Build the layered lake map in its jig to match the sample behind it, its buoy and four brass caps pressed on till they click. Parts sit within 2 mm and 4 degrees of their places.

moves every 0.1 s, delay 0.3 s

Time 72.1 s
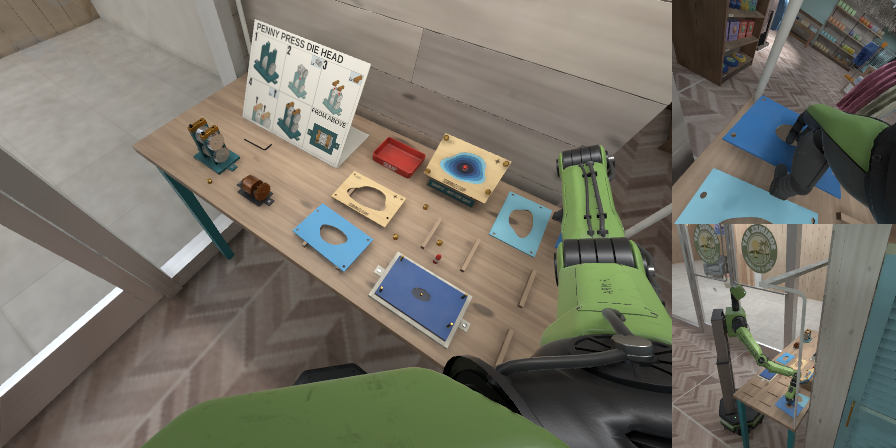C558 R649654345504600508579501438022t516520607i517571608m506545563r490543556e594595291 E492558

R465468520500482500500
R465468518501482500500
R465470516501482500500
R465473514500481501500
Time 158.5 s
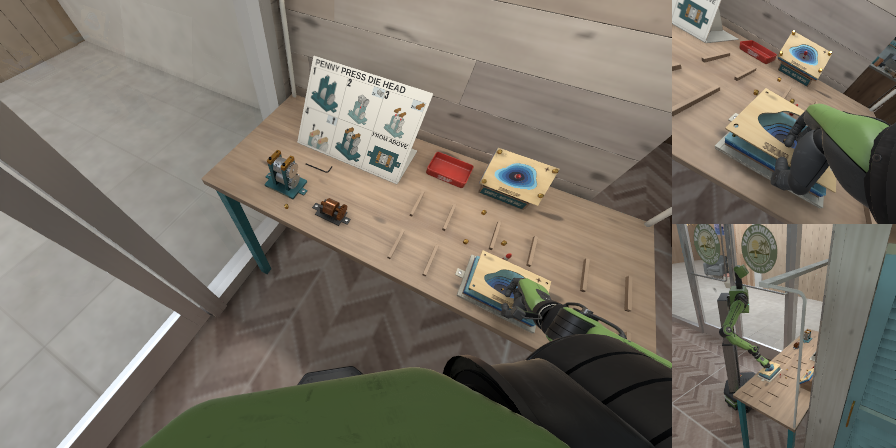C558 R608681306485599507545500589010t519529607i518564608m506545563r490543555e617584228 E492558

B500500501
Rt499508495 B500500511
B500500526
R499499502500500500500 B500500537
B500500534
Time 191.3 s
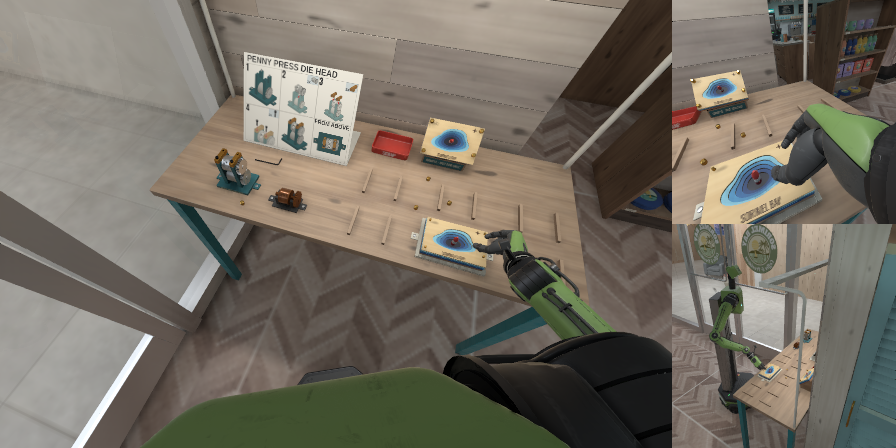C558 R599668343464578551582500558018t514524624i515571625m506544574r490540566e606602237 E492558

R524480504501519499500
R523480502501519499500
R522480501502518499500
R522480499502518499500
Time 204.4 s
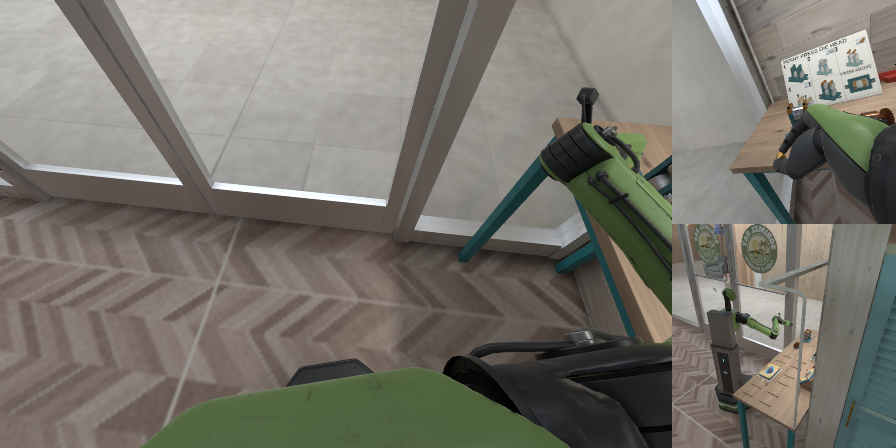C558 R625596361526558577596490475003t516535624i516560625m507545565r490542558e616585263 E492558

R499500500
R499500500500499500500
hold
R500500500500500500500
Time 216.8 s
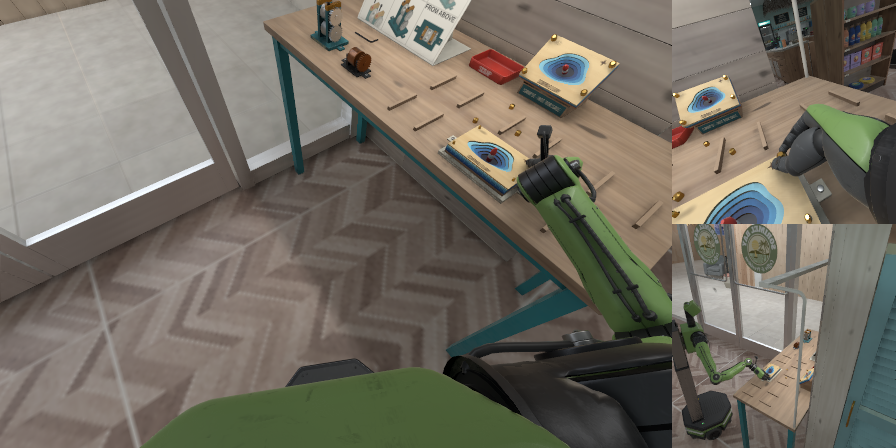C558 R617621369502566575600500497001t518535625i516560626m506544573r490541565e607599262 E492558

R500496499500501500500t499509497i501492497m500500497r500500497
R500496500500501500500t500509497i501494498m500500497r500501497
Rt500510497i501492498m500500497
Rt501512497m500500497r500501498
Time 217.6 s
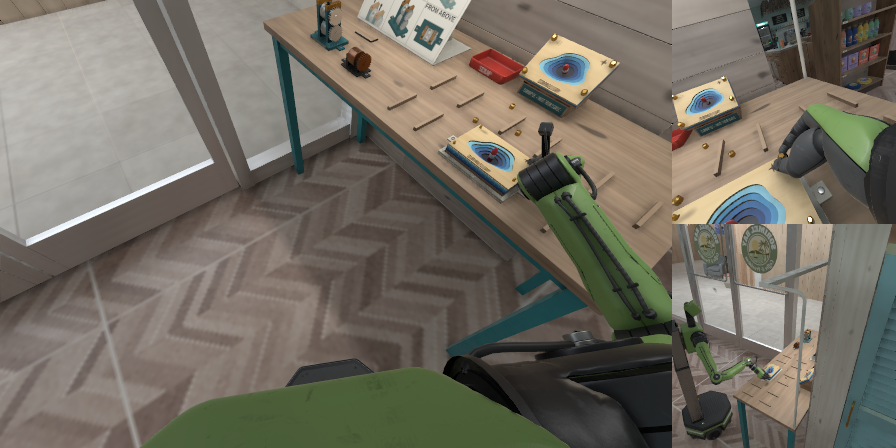C558 R617620369504566575600500495002t515535625i516559626m506544566r490542558e607599262 E492558

R500503499t500503499i500497499m500500501
Rt499499500i500501500r500500501
Rt499497500i500502500
Rt499497500i500503500
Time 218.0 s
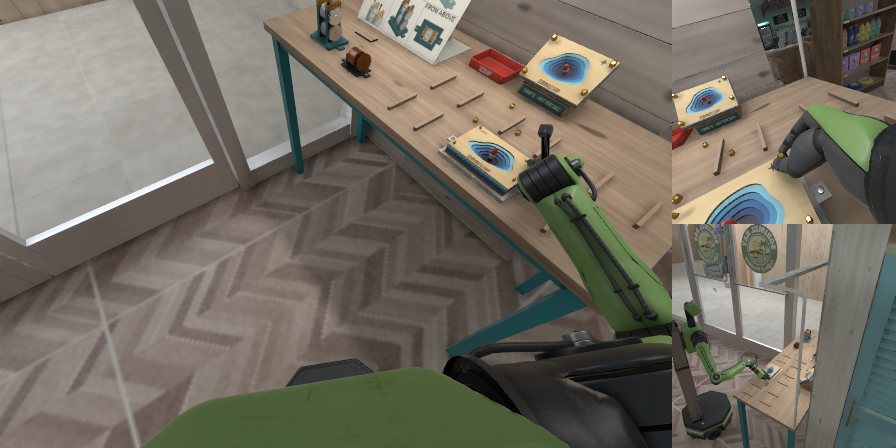C558 R617621369503566575600500496002t517535625i516558625m507545563r490543556e607599262 E492558

R500501500t498495500i499504500
Rt497494500i499504500m500498503r500498504
Rm500499504r500498506
Rt496493500i500503500r500498506
R499497500500501500500t496493500m500500502r500499505
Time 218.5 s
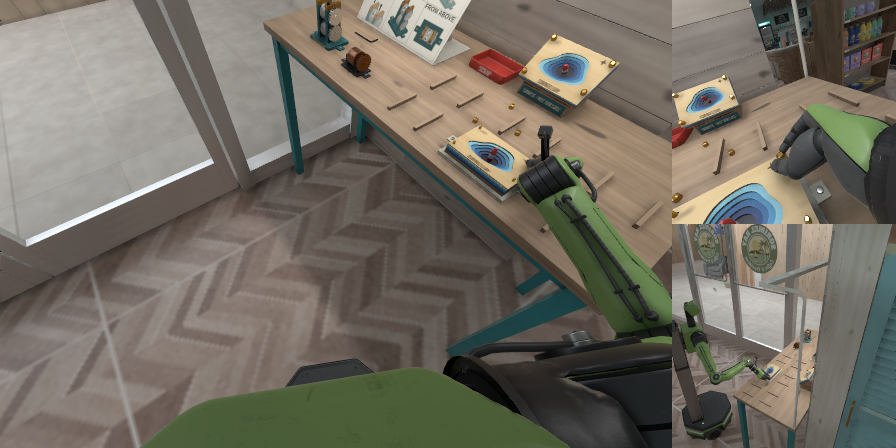C558 R617621369503566575600500497006t518532624i516562626m507545564r490543557e607599262 E492558

R499493500500502500500t496491500i500503500m500500502r500500503
R497489497500503500500t497491500i500504500m500500502
R495487492500504500500t500498500m500500502
R491489484500504500500t501501500m500500502
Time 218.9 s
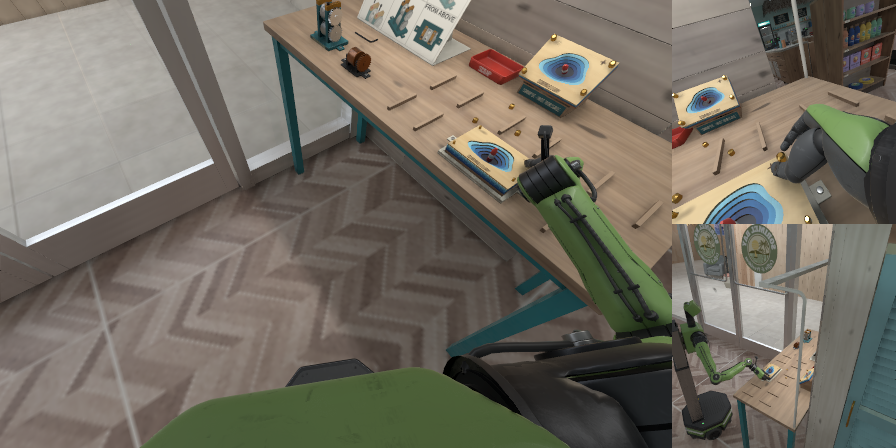C558 R617621369503566575600500496012t516527624i515566626m507544568r490540564e607599262 E492558

R488493478500503500500t502503500m500500502
R488496478500502500500m500500502
R491498483500502500500m499500502
R495499491m499500502
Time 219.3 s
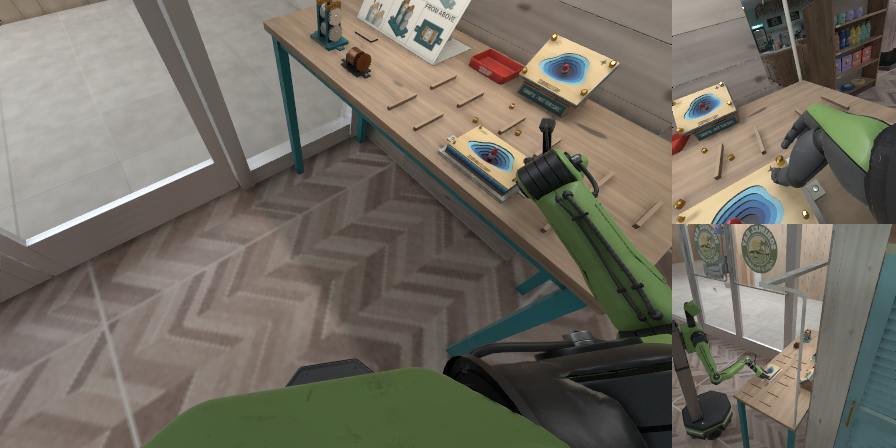C558 R615616365507566575600500491020t514521624i515570626m507543571r490540566e608598262 E492558

hold
hold
hold
R502500506499499500500
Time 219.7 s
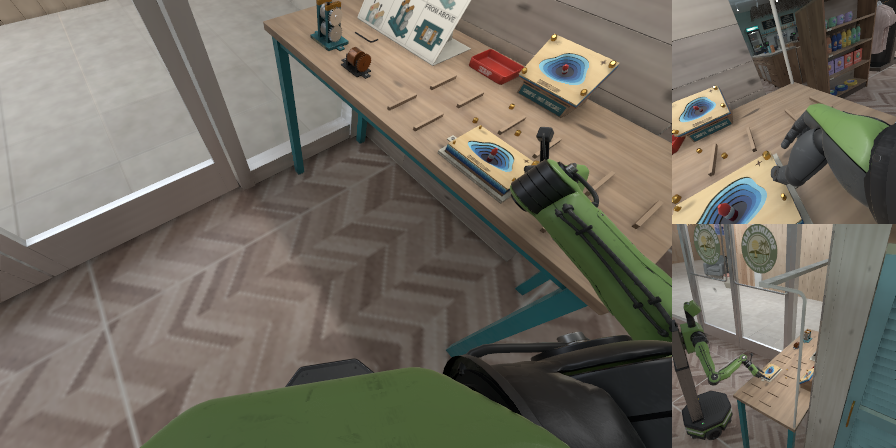C558 R611615358509565575599500488018t515523624i515570626m506543573r490540566e611595258 E492558

R505499514499498499500
R511499527500496499500
R516498537500495499500
R518499541500494499500
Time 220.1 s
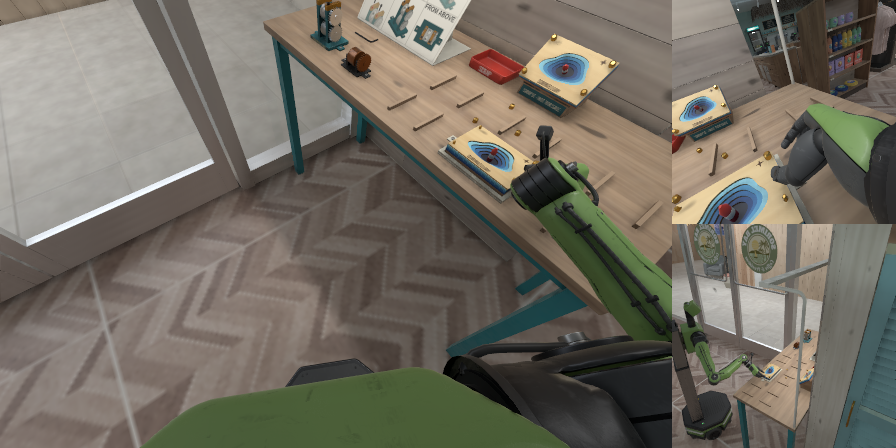C558 R612615359509566575599500488018t515523624i515570626m506543574r490540566e610596259 E492558

R516501541499493499500
R514506539499493499500
R511510537498492499500
R508515533498492499500
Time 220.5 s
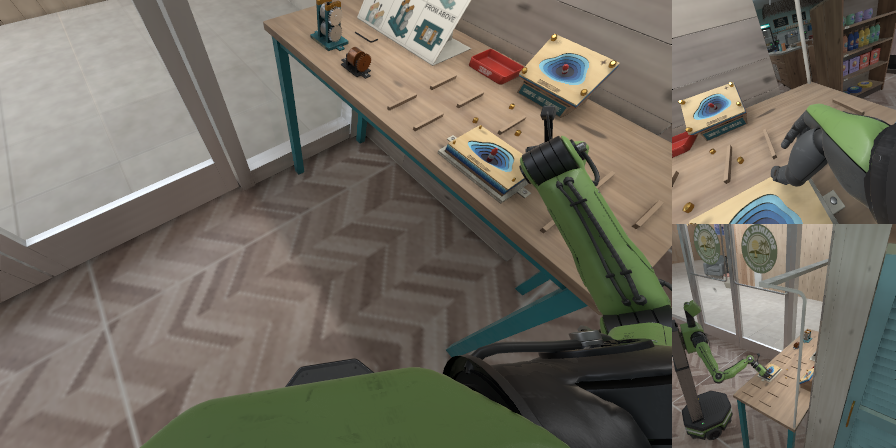C558 R618615375504566575600498496018t515523624i515570626m506543574r490540566e605600267 E492558

R505517530497493499500
R503514521498495499500
R501509513499496499500
R501504505
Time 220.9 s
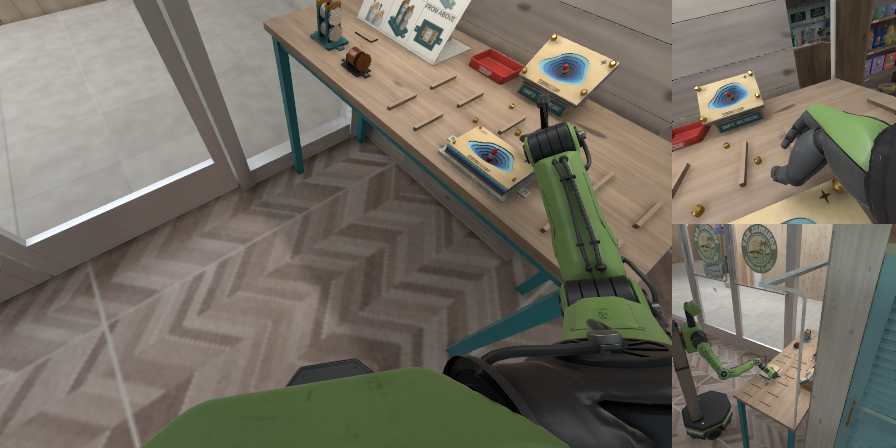C558 R622620390497569572600497507018t515523624i515570626m506543574r490540566e597603279 E492558

hold
hold
hold
hold
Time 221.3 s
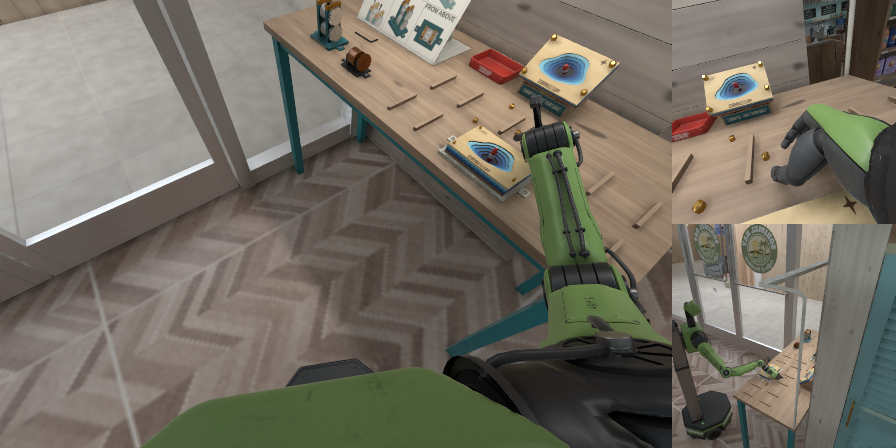C558 R622624395494570571599496512018t515523624i515570626m506543574r490540566e592603285 E492558

R501501504t500501500i500497499
R503502508500500501500t500506499i500493498m500500499r500500499
R505505515499500502500t500501500i500498500m500501500r500500501
R506507519499500502500t500504500i500496500m500500499r500500499
R505507519499499502500t501507499i501493499m500500497r500500497
R504507515500499501500t500501500i500499500m500500501r500500501
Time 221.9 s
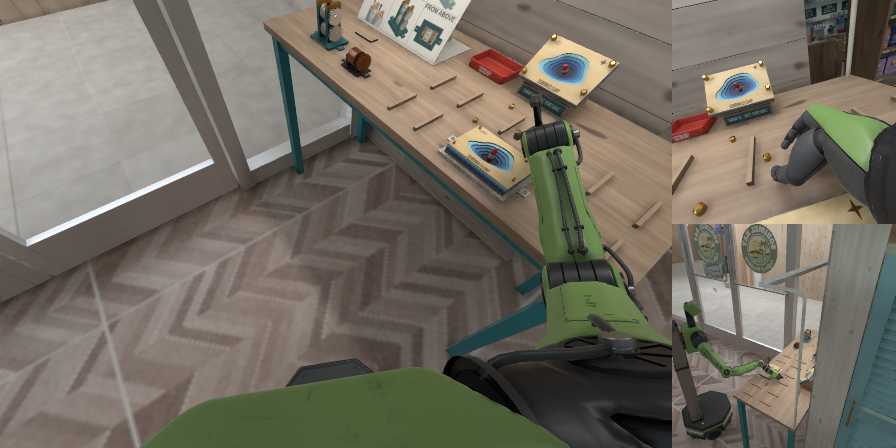C558 R623624397493570571599497512015t515525624i515568625m506543574r490540565e591602287 E492558

R503507509500498500500t499497501i499504501r500500502
R501508505t499497501i499503501r500500502
R500506504500499500500i499501500
R500504503
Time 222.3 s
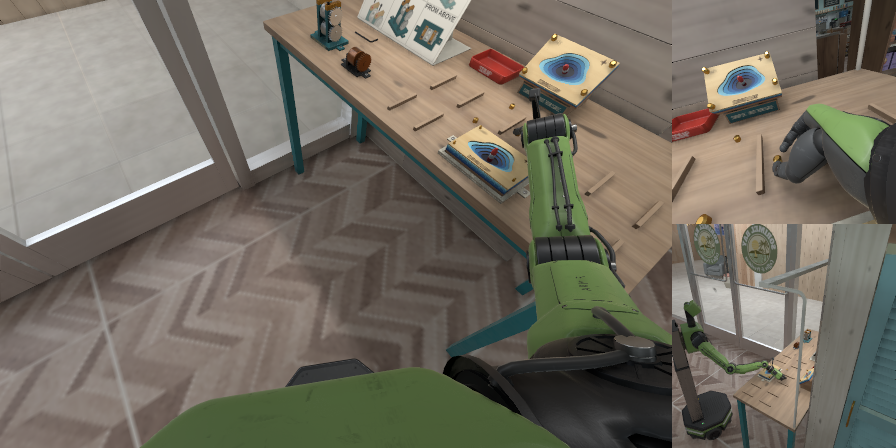C558 R625628404490571570599500514007t516530623i516562624m506543572r490540564e587599295 E492558

R500503501500500500500
hold
hold
Rt499504500i500497500
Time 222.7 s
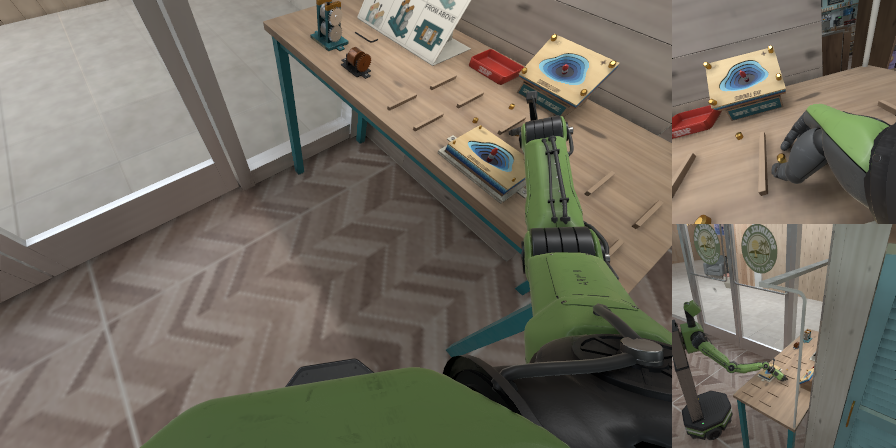C558 R625630407489571570599500516012t516527624i515567625m506543574r490540566e585598298 E492558

Rt499505500i500496500
hold
R501502499t499505500i500496500
Rt499505500i500496500
Rt499505500i501495500
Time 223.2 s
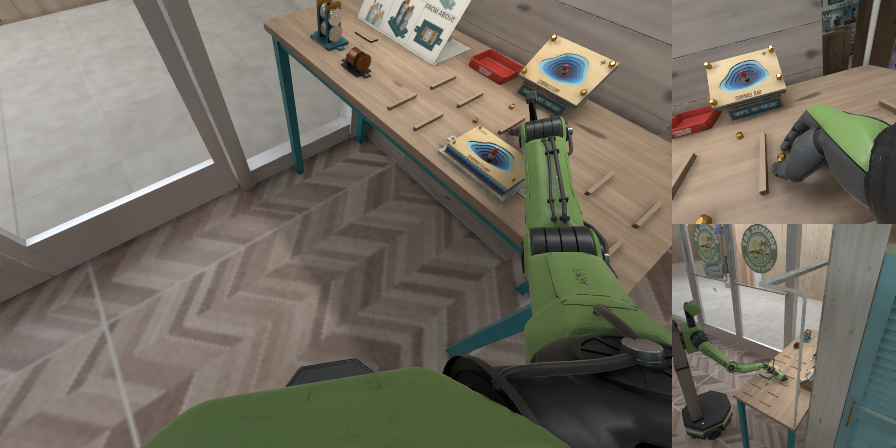C558 R625630407489570570599500516009t516530625i515565625m506543574r490540566e585598298 E492558

Rt499505500i501495500
Rt498502500i500498500
Rt499506498i500496498
Rt499510496i501491496m500500497r500500497
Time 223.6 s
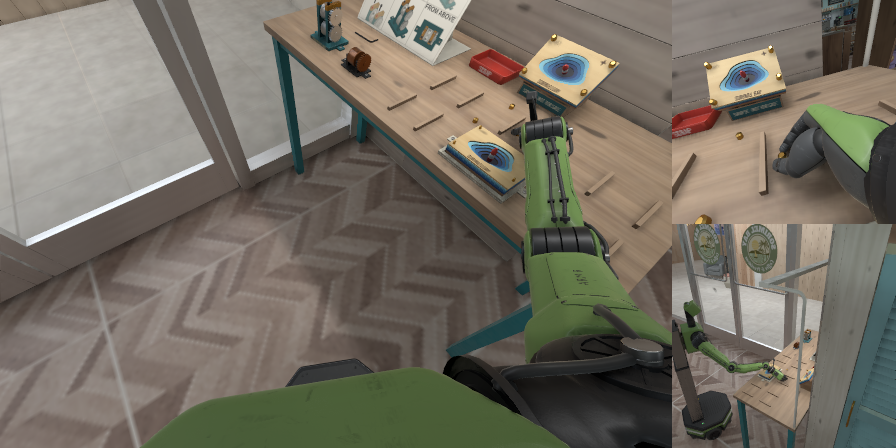C558 R625630407489570570599500516003t517534625i516561626m506543574r490540566e585598298 E492558

Rt500513495i502489496
Rt499512496m500500497r500500497
Rm500500497r500500497
Rm500500497
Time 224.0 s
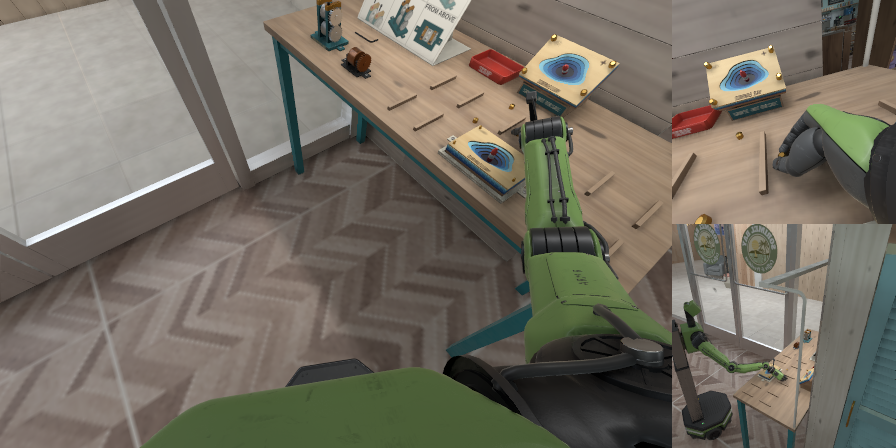C558 R625630407489571570599500516001t517535625i516560625m506544574r490540565e585598298 E492558

Rm500500497r500500497
hold
R501499499m500500497r500501497
R501496499
R500489500t500509497i501491497m500500497r500501498
R499481499500501499500t501505498i500495498m500500497r500501498
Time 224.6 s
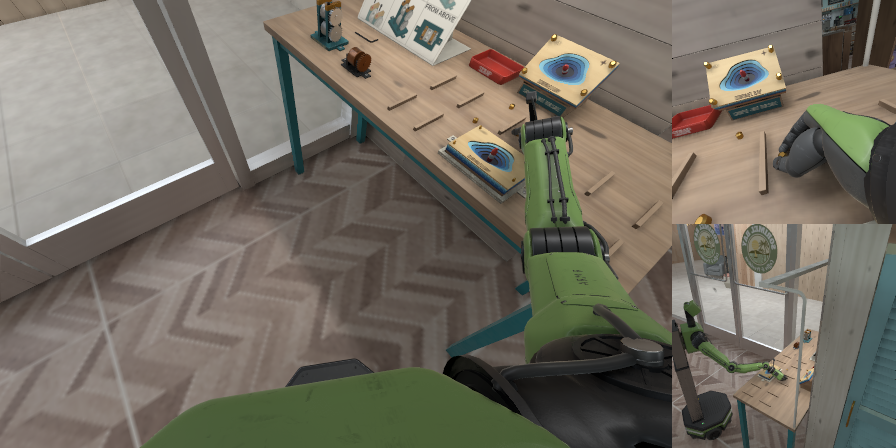C558 R625630407489571570599500516000t517536624i516560625m506544568r490540560e585598298 E492558

R498476496500501499500t501504499i500496499m500501499r500501500
R496476491500502498500m500500501r500500501
R492481484501502499500m500500502r500500502
R489485477501503499500i501494499m500500502
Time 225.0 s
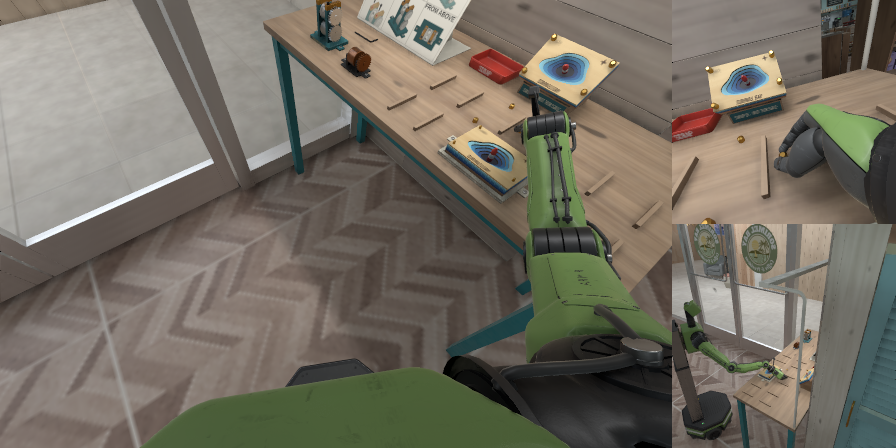C558 R625626406490571570599499515001t516536624i516560625m506544564r490542557e586597297 E492558

R487487472500503499500t501506498i501493498m500500501
R485486469500503498500t501507498i501492498m500500499r500500499
R482489465501503499500t501509497i501491497
R480492462501503499500t501510497i501490497m500501498r500501498
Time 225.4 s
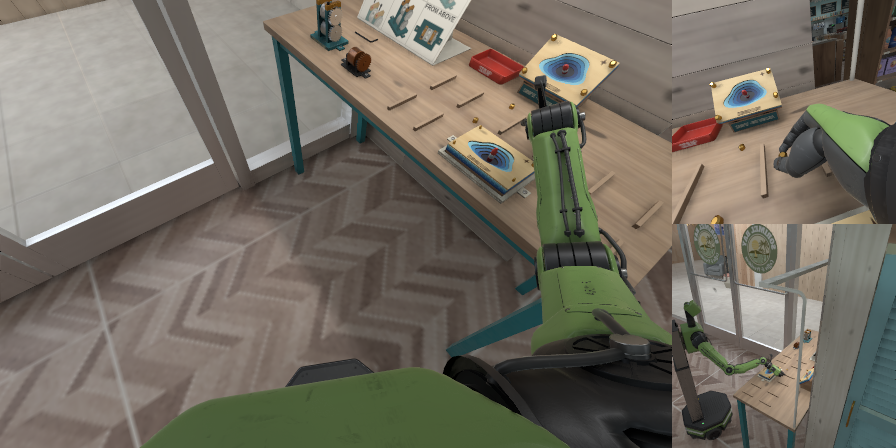C558 R622618400494570571599497511001t516536624i516561625m506544566r490542558e590600290 E492558

R478496459500504500500t501511496i501489496m500501498
R476498457500504501500
R475501454500504501500r500500499
R475503453500503501500
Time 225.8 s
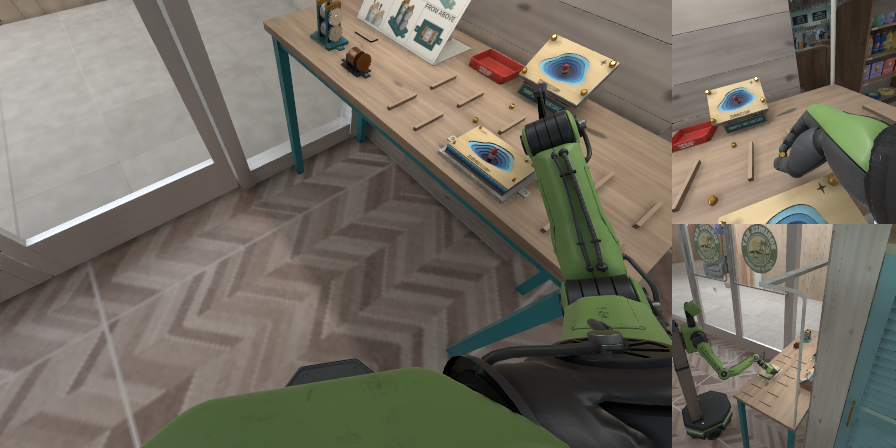C558 R617613387498570572600495507001t516536624i516560625m506544565r490542557e598602278 E492558

R475508453499503502500
R477512456498503503500
R483513467498502503500
R490510479499501502500
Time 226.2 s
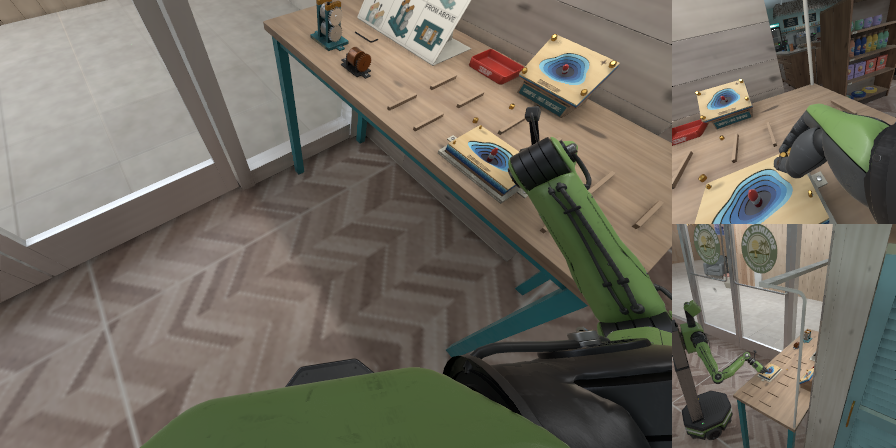C558 R606612366502569572600496501001t516537624i516559625m506545563r490543556e605600264 E492558

R495506491
Rt502507498i501494498
Rt501504499i500497499m500500501r500500501
Rm500499502r500499502
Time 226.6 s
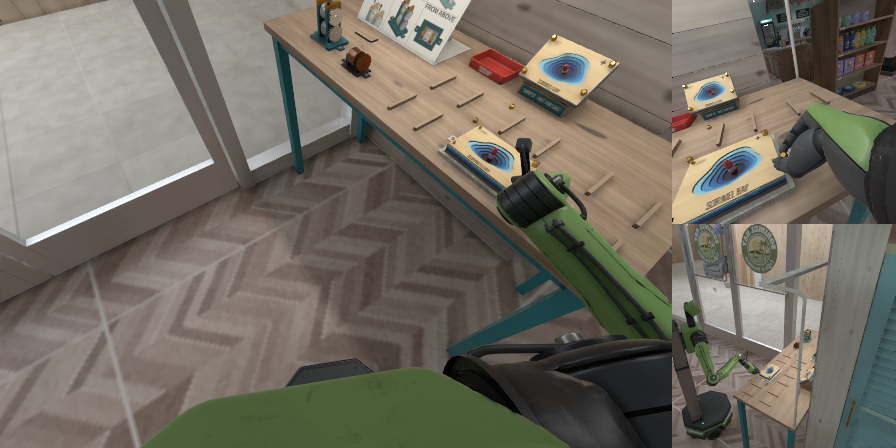C558 R599616351502570571600499498001t516537624i516559625m506545563r490543556e609598255 E492558

R500500500500501500500m500499503r500499503
R501500503499501501500
R502500508499502501500
R503500514499502502500
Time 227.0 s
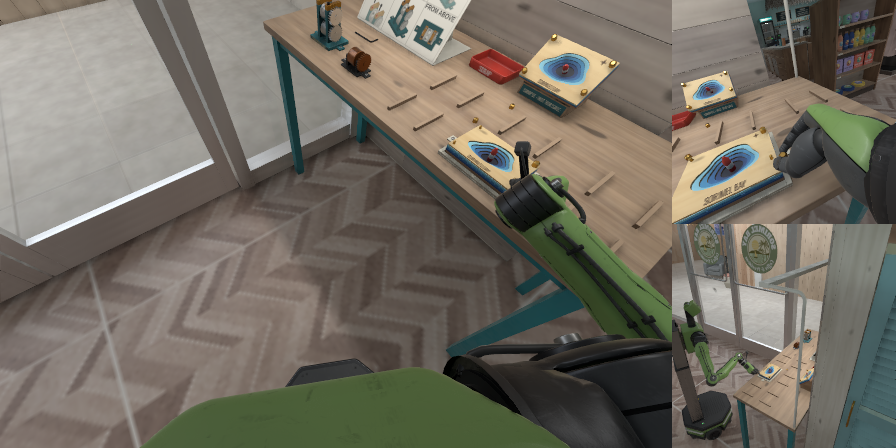C558 R599617350502571571600500498001t517536624i516560625m506545564r490543557e609598255 E492558

R504499517499502502500
R504500515499502502500
R503502510499501501500
R501503505
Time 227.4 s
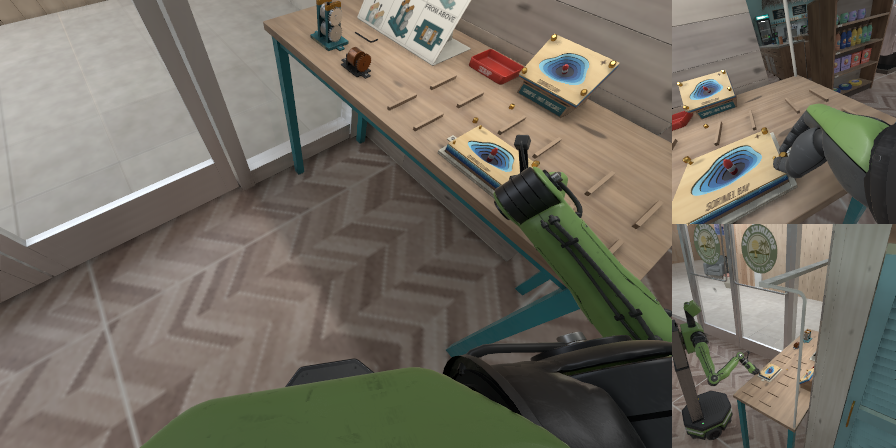C558 R599617354502571570600501496001t517536624i516560625m506544566r490542559e606602258 E492558

R500503502500499500500
R500504500
R501504500
R500503500500499500500
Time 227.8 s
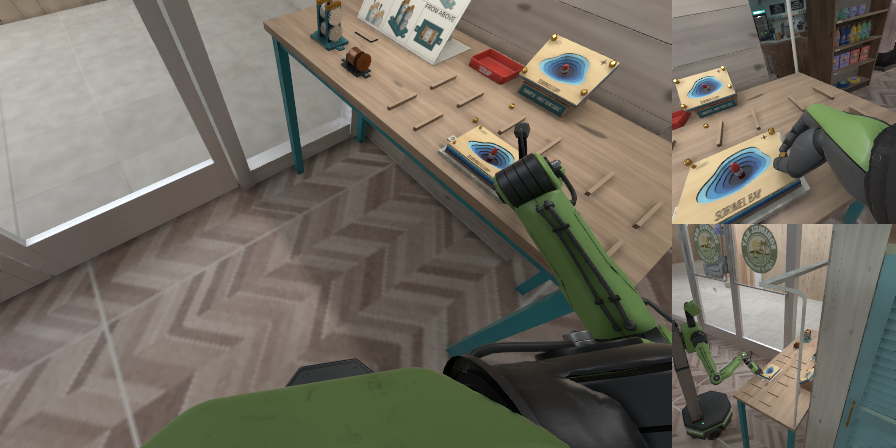C558 R600618358502573569600503494001t517536624i516560625m506544566r490542559e603604262 E492558

R500503500
R500503500
hold
hold
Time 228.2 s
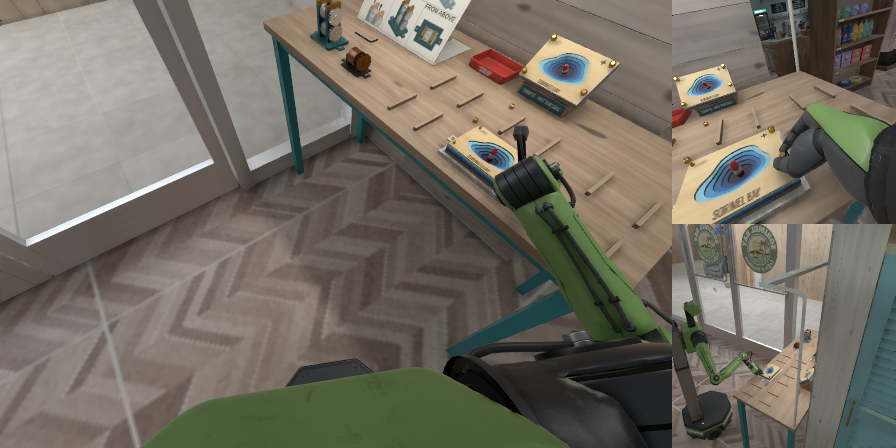C558 R601619358501573569600503495001t517536624i516560625m506544566r490542559e603604261 E492558

Rt500503500i501495499m500500501r500500501
hold
Rt500503499
Rt500503499i500497499
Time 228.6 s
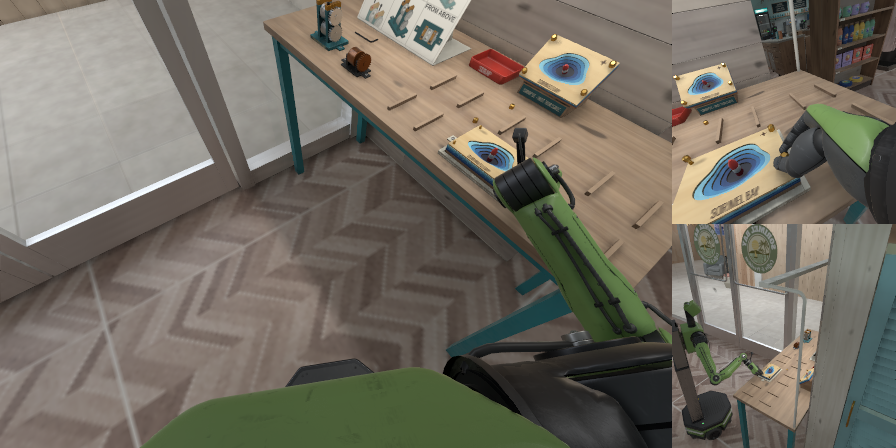C558 R601620358500573569600503496000t517537624i516560625m506544566r490542559e603605261 E492558

Rt500501500i500499500
Rt500499500i500501500
Rt500498500i500502500
Rt500497500i499503500
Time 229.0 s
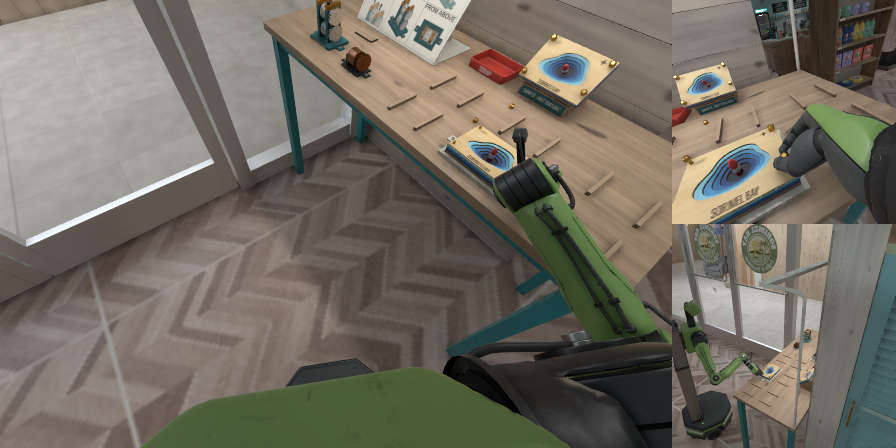C558 R601620358500573569600503496000t517536624i516559625m506544567r490542560e603605261 E492558

Rt500496500i499505500
Rt500494500m500500502r500499503
Rt499495500m500498504r500499504
Rr500499505
